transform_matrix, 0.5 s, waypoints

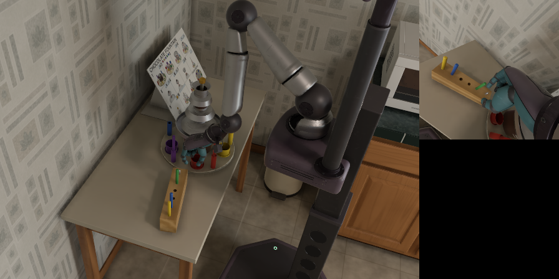R 410 133 210, 3 1 -100, 94 34 4, 17, tips 15 24 124, 15 69 126, 6 44 74, -10 40 66, -21 39 60. Base. Camera -117 1192 1398, 30 -68 -67, -89 -46 7
matrix: -0.341 0.940 0.033 0.410 0.940 0.341 0.012 0.133 0.000 0.035 -0.999 0.210; gripper: 0.017; thumb: 0.015 0.024 0.124; index: 0.015 0.069 0.126; middle: 0.006 0.044 0.074; ring: -0.010 0.040 0.066; little: -0.021 0.039 0.060
base: 0.000 0.000 0.000

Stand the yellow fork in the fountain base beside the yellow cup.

matrix: -0.341 0.940 0.007 0.411 0.940 0.341 0.000 0.291 -0.002 0.007 -1.000 0.195; index: 0.015 0.069 0.125; ring: -0.010 0.040 0.065; little: -0.021 0.039 0.059
